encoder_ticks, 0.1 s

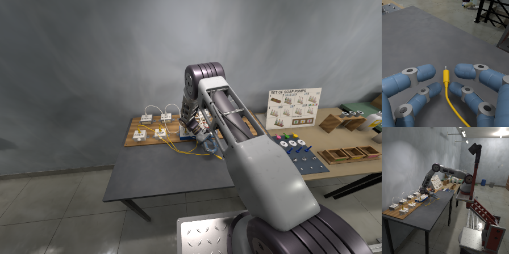R joints -14 70 86 -29 81 -103, 659 -13 58, -59 -64 -49, -74 67 0, 22, tips 18 -19 131, 18 19 130, -18 13 146, -18 -14 146. Torso joints 517. Base. Head -6 45. Camera 231 182 692, 71 -7 -70, -10 -100 0
1886,2840,3025,1719,2975,871,22,18,-19,131,18,19,130,-18,13,146,-18,-14,146,517,0,0,2048,1983,2557

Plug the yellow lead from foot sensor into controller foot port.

1886,2838,3027,1718,2972,871,22,18,-19,131,18,20,131,-18,13,146,-18,-14,146,517,0,0,2048,1982,2556
